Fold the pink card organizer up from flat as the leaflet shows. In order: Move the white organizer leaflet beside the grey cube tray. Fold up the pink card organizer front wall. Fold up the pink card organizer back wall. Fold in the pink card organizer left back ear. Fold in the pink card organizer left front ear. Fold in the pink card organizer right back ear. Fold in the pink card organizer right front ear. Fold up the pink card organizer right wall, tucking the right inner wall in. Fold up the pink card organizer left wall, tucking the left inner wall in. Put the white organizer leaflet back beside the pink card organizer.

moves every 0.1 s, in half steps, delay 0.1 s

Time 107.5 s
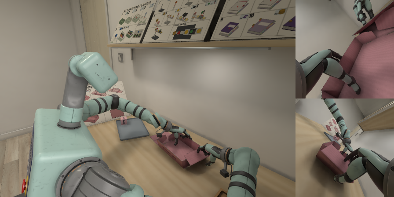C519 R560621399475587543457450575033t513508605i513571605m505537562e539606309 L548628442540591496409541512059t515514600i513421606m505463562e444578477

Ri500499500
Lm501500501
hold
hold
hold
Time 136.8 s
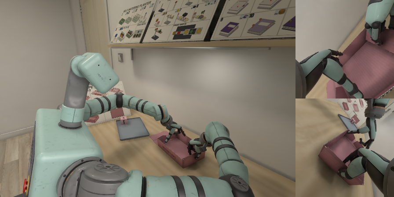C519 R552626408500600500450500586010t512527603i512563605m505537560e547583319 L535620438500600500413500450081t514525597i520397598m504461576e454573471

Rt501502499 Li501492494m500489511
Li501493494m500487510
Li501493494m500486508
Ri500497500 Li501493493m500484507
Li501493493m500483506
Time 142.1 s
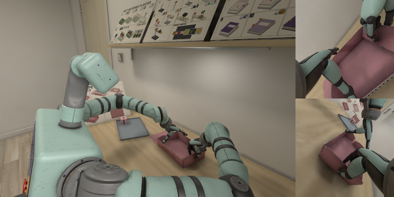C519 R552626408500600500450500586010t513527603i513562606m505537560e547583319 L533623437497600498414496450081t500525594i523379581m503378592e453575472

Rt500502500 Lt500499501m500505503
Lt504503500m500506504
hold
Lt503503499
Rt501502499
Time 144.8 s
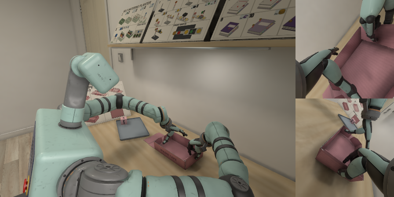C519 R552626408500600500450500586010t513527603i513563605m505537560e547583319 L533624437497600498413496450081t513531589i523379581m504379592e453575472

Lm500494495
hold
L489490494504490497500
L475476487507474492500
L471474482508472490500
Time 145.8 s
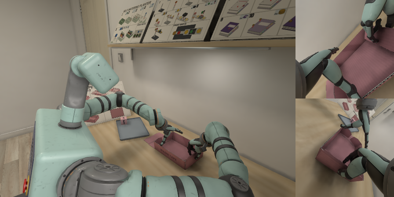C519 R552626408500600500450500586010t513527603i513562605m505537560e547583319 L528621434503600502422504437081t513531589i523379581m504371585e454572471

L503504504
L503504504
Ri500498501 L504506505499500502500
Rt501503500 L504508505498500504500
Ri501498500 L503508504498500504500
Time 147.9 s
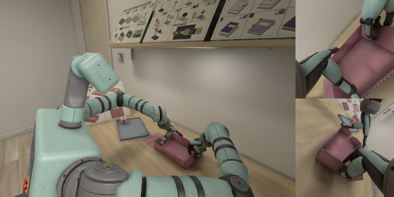C519 R552626408500600500450500586010t513527604i513562605m505537560e547583319 L527622433491599493423489437081t513531589i523379581m503370585e455571470

Ri500498500 L496504498507500492500m501503503
L498506499507500492500
L498506499507500492500
L498506499508500490500m501500501
L498508499507500492500m501499500
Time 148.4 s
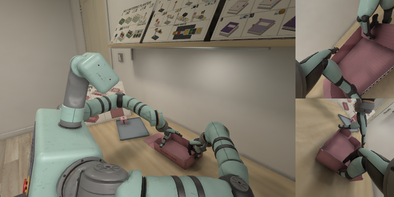C519 R552626408500600500450500586010t513527603i513562605m505537560e547583319 L527624433498600498423498437081t513531589i523379581m504372586e455573470

Lm501499499
L503510504m500500499
L503510506m499499498
Rt501502499i500499500 L503508506m498494491
L501504503502500496500
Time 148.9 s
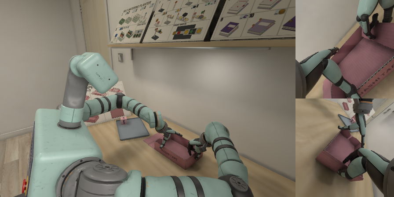C519 R552626408500600500450500586010t512527603i513562605m505536560e546583319 L527625433501600501422502437081t513532588i523379581m504372586e455574470

L501506503m498494491
Lm500497495
Lm501501501
Lm501502503
Rt501502500 L499506502500500500500
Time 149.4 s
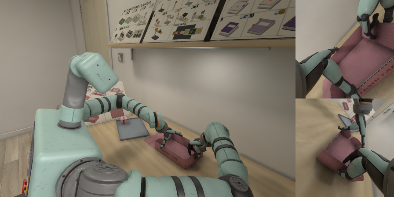C519 R552626408500600500450500586010t512527603i513562605m505537560e546583319 L528625433502600501422502437081t513532588i523379581m503368582e455574471

L499506502499500502500m501499498
L499506502498498504500m501498496
L499506502m501496494
L499506502m501494491
Lm500495491
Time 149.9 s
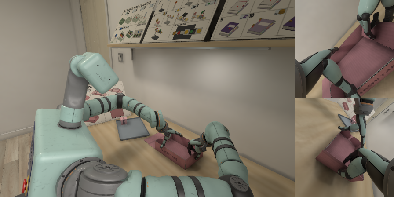C519 R552626408500600500450500586010t513527603i513562605m505537560e546583319 L528625433499600499423499437081t513532588i523379581m504367581e455574470

Lm500502502
Lm499505507
Rt501502500i500499501 Lm499506508
Lm499504505
Lm499502502
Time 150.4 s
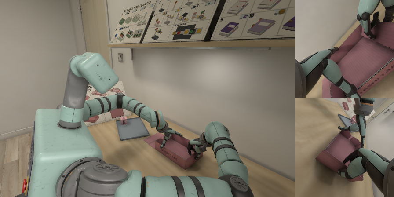C519 R552626408500600500450500586010t513527603i513562606m505536560e547583319 L528625433499600499423499437081t513532588i523379581m504368582e455574470

Lm499499499
Ri500499499 Lm499497496
Lm499496494
L499506502500500500500m500498496
Rt502502499 Lm500503503
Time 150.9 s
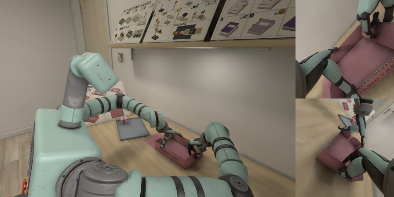C519 R552626408500600500450500586010t513527604i513562606m505536560e546583319 L527625433499600499423499437081t513532588i523379581m503367580e455574470

Lm501504505
Ri501499500
Rt501502499 Lm502502502
Li499501500m502500500
Li499499498m502498497
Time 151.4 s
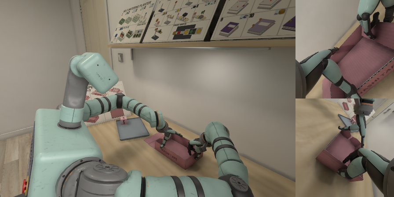C519 R552626408500600500450500586010t513527603i513563606m505536560e546583319 L528625433500600499423499437081t513532588i523379581m504369583e455574470

R497498501500494500500t501509497i501484496m500500502 L499506502496500495500i499500500m501497495
R497496501500482500500t503523491i504470489m500500499 L499504502488500489500m500496494
R496494503500474500500t505533482i506464482m500500497 L497504501481500485500
R494494503500474500500t505533481i505477488m500500497 L496504500480500482500m499504506
R492494502500480500500t505534480i505477488m500500497 L496504500484500484500i501500500m499507508
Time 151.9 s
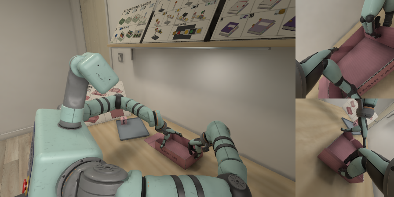C519 R552626408500600500440500580000t513530602i514548602m505537559e546583322 L528625433506599490422498437081t513532588i522379581m504366578e451576473

Lm499508510
R496494500i505476487m500500497
R498494499500502500500i505475486 Lm499504505
R498494499 Lm499502503
R498494499500504500500t503529482i505474485m500501498 Lm499500501
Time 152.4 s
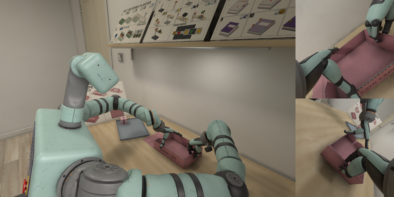C519 R552626408500600500434500575000t514535602i514549603m505537555e546584324 L528625433513598484422500437081t512532588i523379581m503369583e447578475

Lm500500499
R498494499500502500500
R498494499500502500500
R499494497500504500500
hold
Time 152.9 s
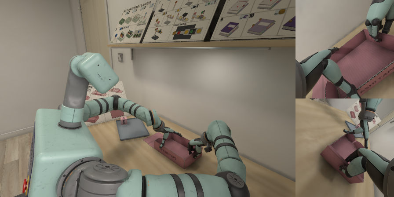C519 R552626408500600500436500576000t514536601i514549603m505538553e546583323 L527625433512598483422499437081t513532588i523379581m504367581e447578475

R499496497502502501500t504528482i506472483
Rt504529481i506470482
R499498497502500501500
hold
hold
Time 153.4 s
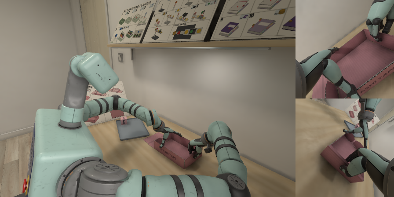C519 R553626407499600501437499578000t514537601i513549604m505538553e546584322 L527625433512598483422499437081t513532588i523379581m504367581e447578475

L498504499
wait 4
R498494499
hold
hold
hold
R497502501504500502500t502523487i505474486
R497508501506500506500t502518491i504479490
R497514501t501516493i503482493
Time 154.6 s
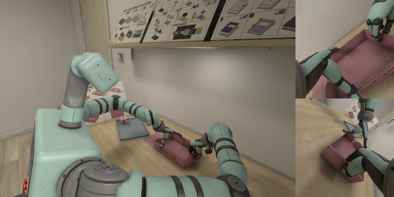C519 R553626407498600503437496578000t514537601i514549604m505538553e546585321 L527625433512598483422499437081t513532588i523379581m504367581e447578475

R497520501498500499500t501514494i502485494
R497526501495500497500t501512495i501487495 Lm500503504
R497532501493500496500t501511496
R497534501493500496500t501511496i502489496 Lm500502503
R498536499495498497500t501511496 Lm499501501
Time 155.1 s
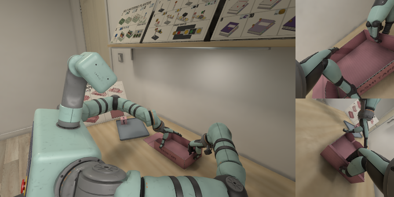C519 R552627408499600502437498578000t513534603i514548604m505538550e546586322 L527625432513598484422500437081t513531588i523379581m504369583e447579475

R498534499495498497500e498506508
R499534497493500496500i501492497 Lm498500499
Rt501512495
hold
Ri501493497
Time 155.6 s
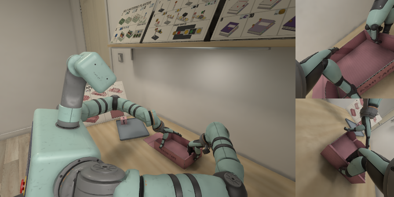C519 R552628408502600500437501578000t513532603i514546603m506538549e546584323 L527625432513598484422500437081t513531588i523379581m504368582e447579475

R500532496496500500500t501512496
hold
hold
R500524496500498504500t501510497i501495499m500500502 L504492497517498514500
R500518496502498505500t500504499i500499500 L505474496534502525500
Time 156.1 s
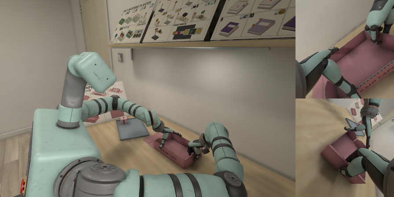C519 R552628408502600499437502578000t513531604i514546603m506537548e546584323 L527625433511598485422500437081t513531588i523379581m504368582e447579475

R500510496t500500499i500501500m500500501 L502450501526516519500m501501502
R500502496t500499500i500502500m500500501 L492436510511530506500m501501501
R498492499t500499500i500502500 L481452522503538499500m501501501
R496488500t500498500i500502500 L483478518501526498500m500503503
Rt500492500i499507501m500499502 Lm500503503
